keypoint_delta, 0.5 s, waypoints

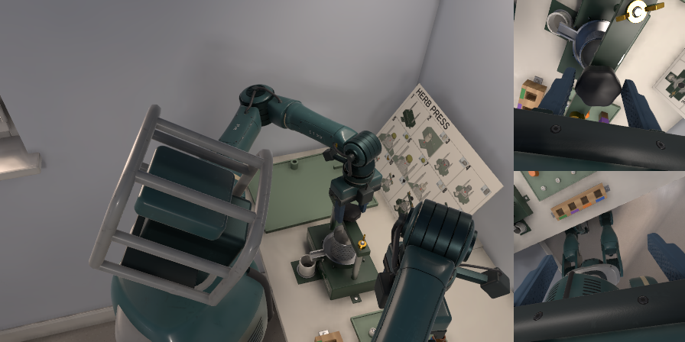R 188 639 315, 0 100 0, 6 0 -100, 110. L 215 932 747, 1 100 -1, 88 0 47, 56. Base. Camera 1151, -1 73 69, 100 1 0

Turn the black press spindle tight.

R500500500 L499500499435500542568499460 B500500500
